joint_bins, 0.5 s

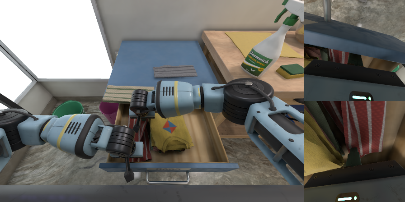R joints 108 3 -105 81 -113 71 -95, 516 43 24, 21 0 -98, 0 100 0, 0. L joints 94 30 -99 125 55 -86 99, 338 87 23, 6 0 -100, -1 100 -1, 0. Torso joints 355. Base. Head 0 52. Camera 207 0 570, 62 0 -79, 0 -100 0

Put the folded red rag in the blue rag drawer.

128 128 128 128 128 128 128 0 126 115 130 121 129 124 132 0 128 128 128 128 128 128
